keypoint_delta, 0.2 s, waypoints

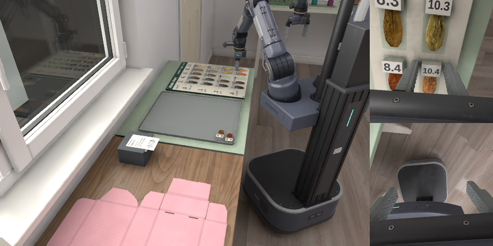R 627 574 1680, 0 100 0, 94 0 35, 110. L 322 788 1718, 0 100 0, 23 0 97, 40. Base. Camera 815, 0 58 82, 100 0 0

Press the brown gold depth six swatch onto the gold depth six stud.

R500500500 L500487500501500504499499495 B500500500
